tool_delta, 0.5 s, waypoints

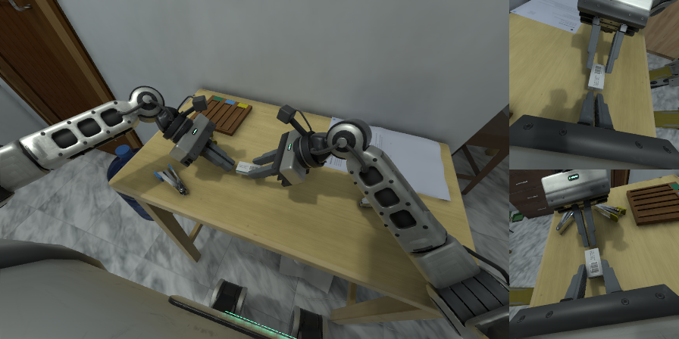R 5 379 298, -73 65 21, 27 0 96, 27. L -64 388 316, 73 65 -21, -28 0 -96, 5. Base. Head 18 52. Camera 421, 0 79 61, 100 0 0

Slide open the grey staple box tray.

R500500500500500500499 L504499507501501501495 B500500500
